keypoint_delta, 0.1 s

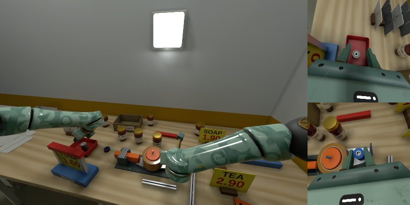R 89 446 362, 7 70 72, 100 0 -9, 28. L -411 428 464, -65 72 25, 35 -1 94, 46. Base. Camera 1356, 0 42 91, 100 0 0

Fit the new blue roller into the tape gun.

R501517500528500497472501503 L500500500
